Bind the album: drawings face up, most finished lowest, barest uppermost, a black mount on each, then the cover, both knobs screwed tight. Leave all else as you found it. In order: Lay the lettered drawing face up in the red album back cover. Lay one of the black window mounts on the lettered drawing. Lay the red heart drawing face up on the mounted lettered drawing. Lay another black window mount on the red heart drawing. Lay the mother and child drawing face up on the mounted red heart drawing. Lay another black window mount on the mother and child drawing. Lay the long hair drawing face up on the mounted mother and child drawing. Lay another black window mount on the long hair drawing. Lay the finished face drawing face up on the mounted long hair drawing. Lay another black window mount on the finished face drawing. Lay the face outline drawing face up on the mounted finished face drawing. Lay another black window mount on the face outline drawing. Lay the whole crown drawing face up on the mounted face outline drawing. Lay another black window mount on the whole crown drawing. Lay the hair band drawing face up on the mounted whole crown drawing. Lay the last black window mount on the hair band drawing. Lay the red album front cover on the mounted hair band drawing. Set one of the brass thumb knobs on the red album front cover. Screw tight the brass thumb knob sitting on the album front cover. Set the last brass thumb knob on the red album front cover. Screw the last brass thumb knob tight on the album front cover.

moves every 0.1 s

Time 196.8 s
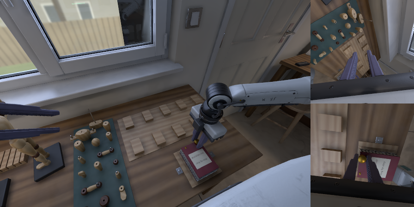C544 R545629319500600500539500408024e615541301 L440565299525577559485443581029e371526206

R500500499499511500500
R500500500500504500500
hold
hold
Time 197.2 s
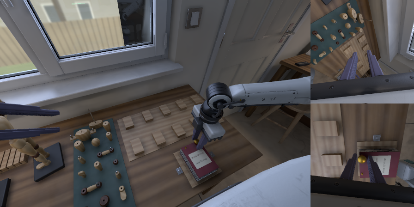C544 R546629320500600500525500403033e616541301 L440565299525577559485443581029e371526206

hold
hold
R495491499500489500511
R486482498500478500500
R470482496500469500500
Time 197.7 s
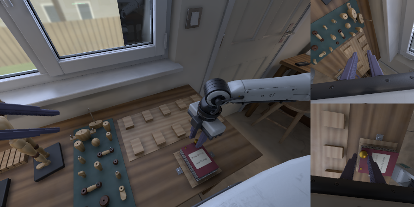C544 R543625319500600500540500408033e614540303 L440565299525577559485443581029e371526206

R457487494500463500500e466494531
R457492492500461500500
R463494492500460500500
R468495492500460500500
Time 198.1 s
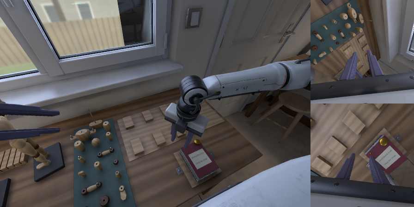C544 R524621315501600500588499452044e599539315 L440565299525577559485443581029e371526206

R470495493500460501500
R471495492500460501500e472495514
R471495492500460500500
R471495492500460500500
